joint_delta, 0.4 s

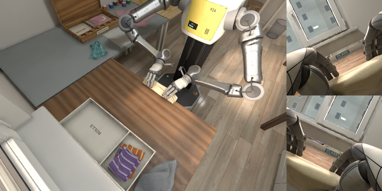R joints 64 39 -115 119 -27 -90 135, 546 -36 12, 57 24 -79, 81 0 58, 39, tips 14 23 134, 25 78 136, 7 78 135, -11 79 131. L joints 38 47 -88 120 -37 -74 113, 546 79 12, 56 -24 -79, -82 0 -58, 40, tips 14 -23 134, 25 -79 136, 7 -79 135, -11 -79 131. Torso joints 680. Base. Camera 1082 261 774, -46 -31 -83, -63 77 6

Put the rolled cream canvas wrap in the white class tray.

R479481484466412447499505t500498500i500502500m500502500r500503500 L481489487460377487538505t500502500i500498500m500497500r500497500 B500500500
